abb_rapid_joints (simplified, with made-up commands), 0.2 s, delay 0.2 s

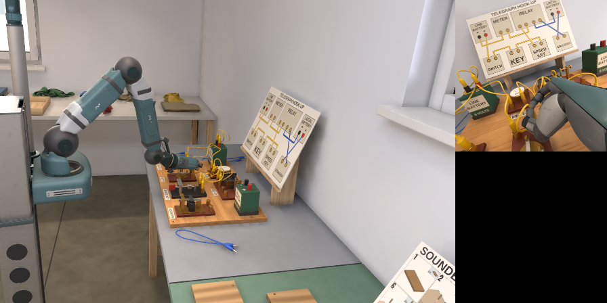R joints -11 39 130 -54 69, 602 145 84, 52 68 -53, 80 -60 0, 0, tips 19 39 105, 19 52 107, 6 45 63. Torso joints 649. Base. Camera 38 -1443 755, 39 86 -33, 92 -39 7
MoveAbsJ [-11.2,39.1,130.0,-54.4,69.4], v10, fine, tool0;
g_MoveTo 0.0;
Set_thumb [18.9,39.1,105.0];
Set_index [19.4,52.0,107.5];
Set_middle [6.2,44.6,62.9];
Set_torso [649.0];
Set_base [0.0,0.0,0.0];

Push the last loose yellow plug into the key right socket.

MoveAbsJ [-11.1,39.2,129.9,-54.4,69.4], v20, fine, tool0;
Set_thumb [20.9,60.2,91.7];
Set_index [23.7,30.7,91.3];
Set_middle [6.2,44.6,62.8];
